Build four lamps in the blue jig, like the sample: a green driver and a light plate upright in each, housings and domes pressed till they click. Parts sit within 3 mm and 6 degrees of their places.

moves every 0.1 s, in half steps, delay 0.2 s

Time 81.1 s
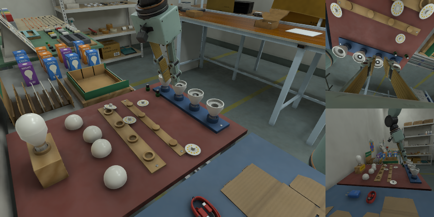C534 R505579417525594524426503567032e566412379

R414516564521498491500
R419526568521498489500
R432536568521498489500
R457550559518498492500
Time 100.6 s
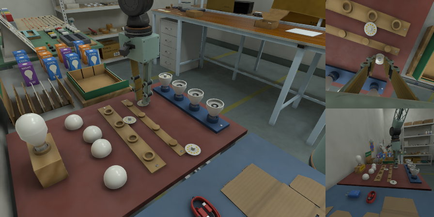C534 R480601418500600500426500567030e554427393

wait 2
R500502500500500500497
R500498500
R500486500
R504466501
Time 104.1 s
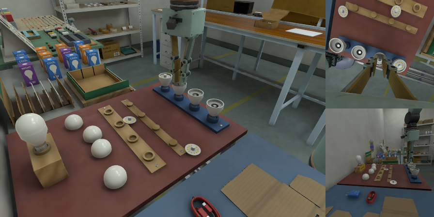C534 R516581423499600498425501566019e584403394

R427504445496500505500
R422512441496500505500
R422518441495500507500
R418522439495500509500
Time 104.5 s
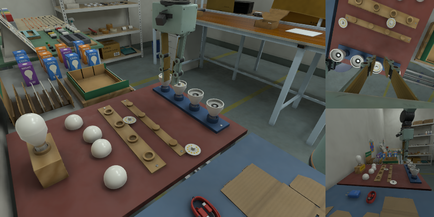C534 R504579414497600497425500566032e577406388

R422524441495500509500
R422528441493500508500
R426536442493500508500
R430544448495500509500
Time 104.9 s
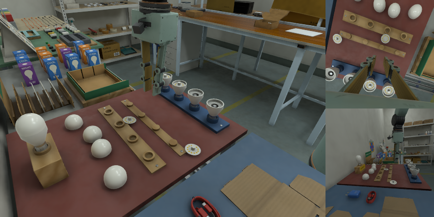C534 R487584401494600495425499567032e567413384

R445552458495500509500
R462552471495500509500
R480542486
R491528495498500506500
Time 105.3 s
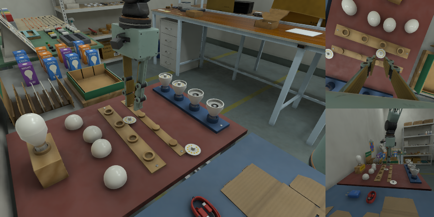C534 R475592392491599492425499567032e559419381

R500512500
hold
R500502500
hold
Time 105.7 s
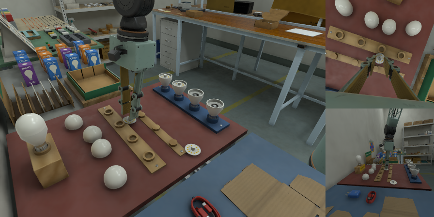C534 R472598390488599491425497567032e555423381

R500502500
R500508500
R500516500499500502477
R499516497
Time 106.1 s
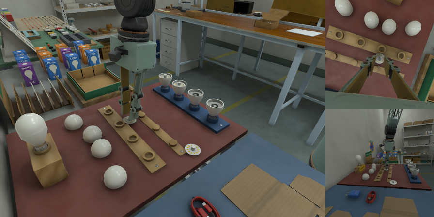C534 R472598390488599491425497567032e555423381

hold
R500502500
hold
hold
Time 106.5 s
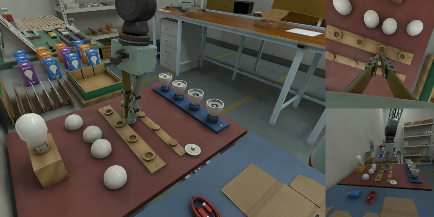C534 R472601390487599490425497567011e554424382

R500500500500500500497
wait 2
R506484502
R516466504501500498500
R539452510501500496500
R559450518504500495500
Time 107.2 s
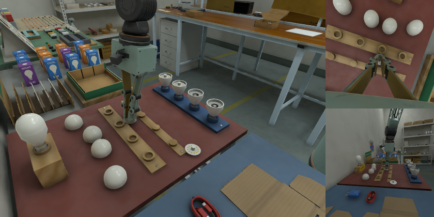C534 R472600390487599490425497567011e554424382

R583452525505500493500
R593456526505500493500
R597462526505500491500
R597464526505500491500
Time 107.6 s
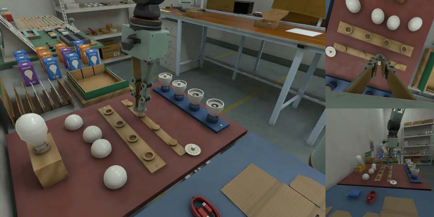C534 R484590393489599493425497567011e565414382

R599464526504500491500
R601466527504500489500
R601468527506500489500
R597474526506500489500
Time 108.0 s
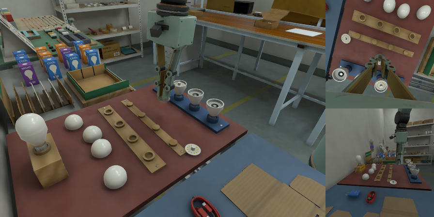C534 R507581399493600496426497567011e583401382

R589486525504500491500
R571502520504500491500
R544516512
R518520504503500493500
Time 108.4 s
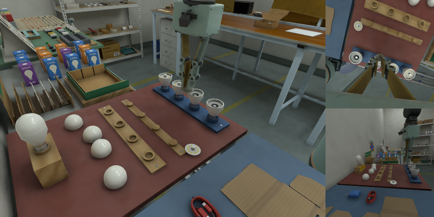C534 R526577404496600498425498567011e593395383

R504514500
hold
R500500500
hold
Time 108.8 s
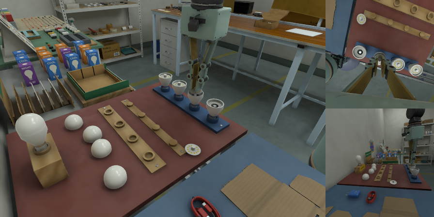C534 R530580406499600500425500567011e592396384

hold
hold
R500506500499500502500
R502512501499500504500
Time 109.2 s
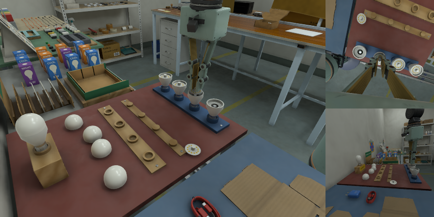C534 R530580406500600500425500567011e591396384

R502516501
R502514501499500502508
R500508500
hold
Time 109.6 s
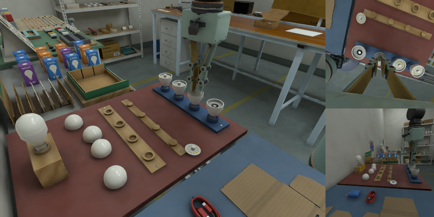C534 R530583406498600499425499567011e590397385

hold
hold
hold
R500482496
R497466484499500502513
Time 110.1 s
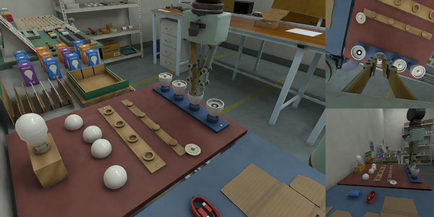C534 R530583406498600499425499567019e590397385

R496466454
R490484424499500502500
R486508401499500504500
R489524393
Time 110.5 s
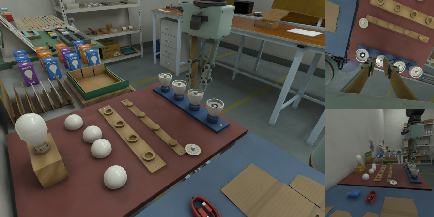C534 R529577397497600499426498567032e594394378

R489538391496500505500
R488544391
R491548394493498506500
R489552398
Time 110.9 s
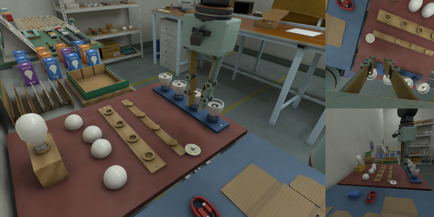C534 R527584375494600500426496567032e588396367

R493552416494500504500
R494550436494500504500
R494542464
R497528484
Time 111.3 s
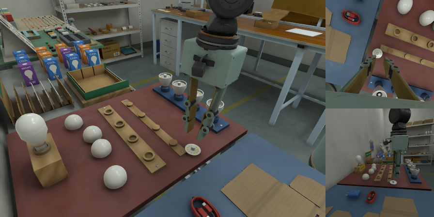C534 R525593358492600499426495567032e580400359

R500514496
hold
R500500500
hold
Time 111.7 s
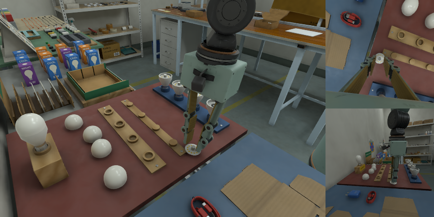C534 R524598355491600497426495567032e574404357

R500502500
R500510500
R498516499500500500477
R498514499
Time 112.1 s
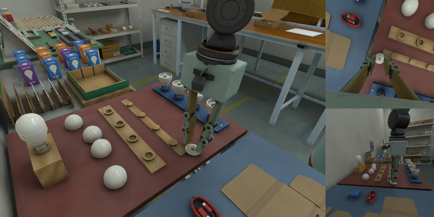C534 R524599355491599496425495567032e574404357

R498506499
R500502500
hold
hold
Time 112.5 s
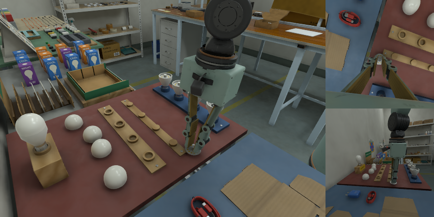C534 R524601355491599496426495567011e572406357

R503484503
R507468509501500498497
R516450525
R523444541503500497500
R533440555504500495500
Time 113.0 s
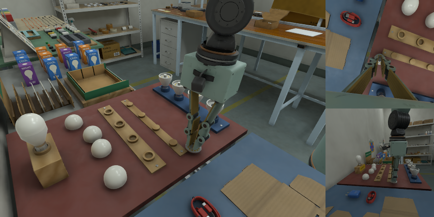C534 R525598355491600497426495567011e575403357

R537440561504500495500
R540446569505500493500
R544446572505500493500
R543454574505500493500
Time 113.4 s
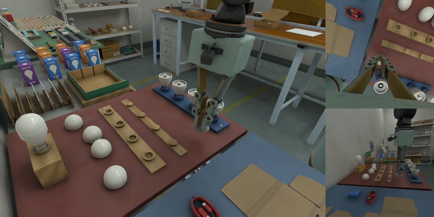C534 R532584367493600498425496566010e592393364

R543462574505502493500
R537488565507500494500
R529514549507500494500
R515526527
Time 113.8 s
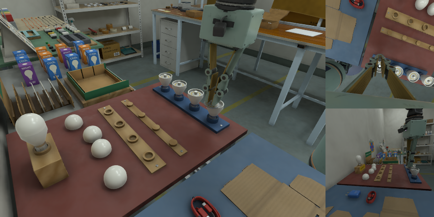C534 R541575382496600499426497567010e603388371

R507524511504500495500
hold
hold
R500500500
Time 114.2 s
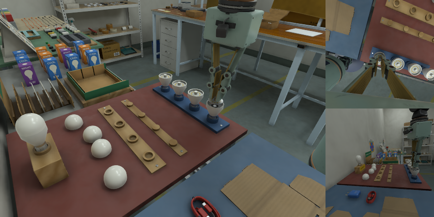C534 R544579388498600501425498566010e600390373

R500502500
hold
hold
R500506500
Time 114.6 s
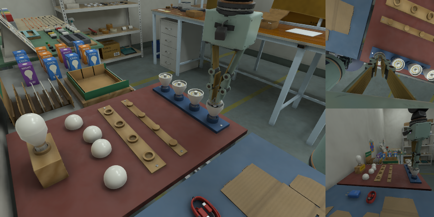C534 R544580388499600502425498566010e599391373

R502514501
R502516501
R499514502500500500508
hold
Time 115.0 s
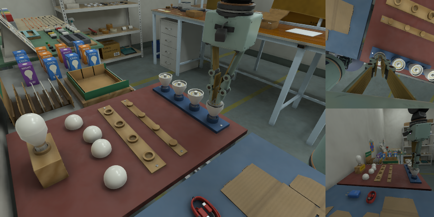C534 R544582388499600502425498566010e597392373

hold
hold
hold
hold
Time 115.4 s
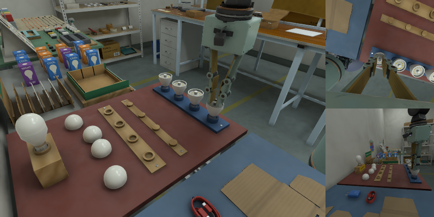C534 R544583388499600502425498566019e596392373

R496482494500498500500
R485466488500494500540
R463466469500488500540
R438484449500482500540
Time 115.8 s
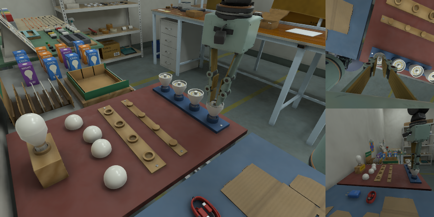C534 R543579387499600502424498565021e599391372

R418502433500478500540
R414512427498476499528
R408518425498476499500
R407518424497476501500
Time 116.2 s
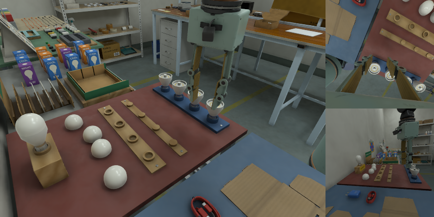C534 R528578374499600503415498553070e591394365

R409516423497476503500
R409516423495476502500
R409518423495476502500
R408518425497476503500
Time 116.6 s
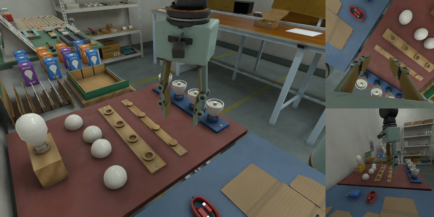C534 R511581361500600503408499540075e581399358

R408518425497476503500
R408516425497476503500
R408518425497476503500
R411518424497476503500
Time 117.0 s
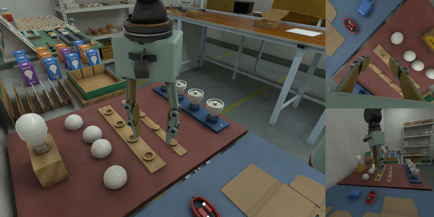C534 R490584344501600502402501521075e566410348

R420522434496480505500
R436524448496484505500
R461526468496488505500
R480524484
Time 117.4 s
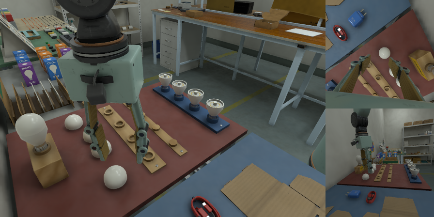C534 R475588331502600502400501508075e558418342

R495514496
R498504499
hold
hold
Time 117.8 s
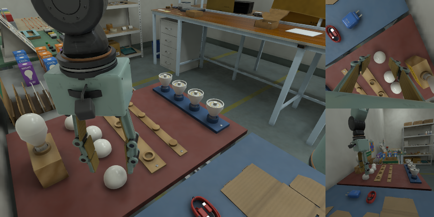C534 R471591328500600500400500504075e553423339

R499520502
R499540502500498500500
R500550500
R502542501500500500478
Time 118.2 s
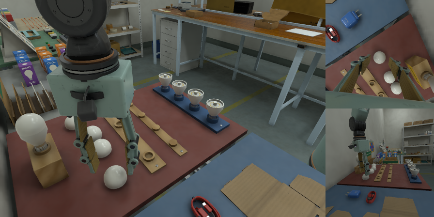C534 R471595328500600500400500503075e551425339

R500524500
R500514500
hold
hold
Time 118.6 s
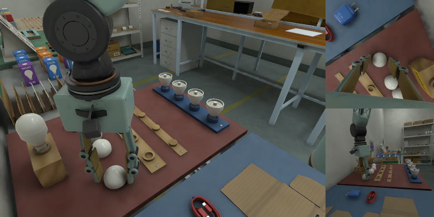C534 R471602328500600500400500503056e548428339

hold
R505484504500500500497
R513468511
R533456527
R552458543
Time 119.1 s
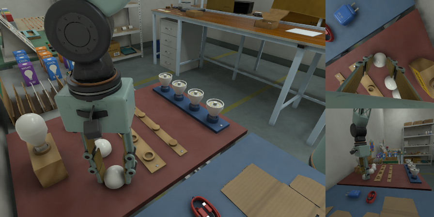C534 R471601329500600500400500503055e549427339

R569462556
R575466562
R578472566
R580474566
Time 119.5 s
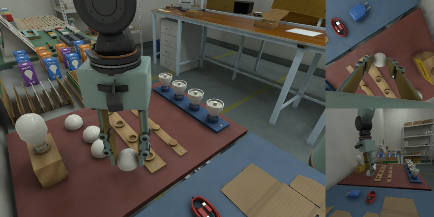C534 R483591338498600500400498503054e561415346

R582474567
R582476567
R582476567
R581476569
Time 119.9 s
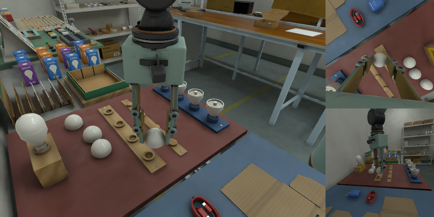C534 R500586352498600499400498503054e573405355

R581476569
R580476566
R580476566
R580476566
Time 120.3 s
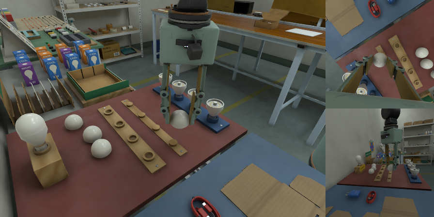C534 R515581364498600499400498503054e583399361

R581480569
R580486566
R570498558
R557512547
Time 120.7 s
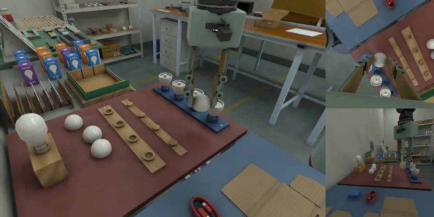C534 R534576380498600499400498503054e598390370

R532520529
R515520512
R501514503
hold
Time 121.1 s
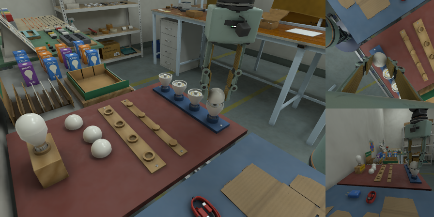C534 R544578388498600499400498503054e601390374

R500500500
hold
hold
R500506500
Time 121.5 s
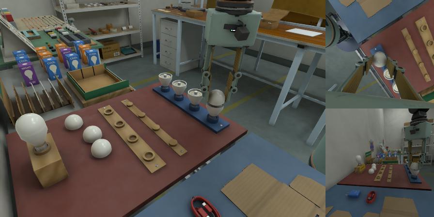C534 R544579388500600500400500503054e599391374

R500510500
R500512500
R500510500500500500509
hold
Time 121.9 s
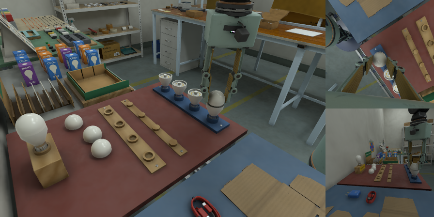C534 R544581388500600500400500503054e597392374

hold
hold
hold
hold
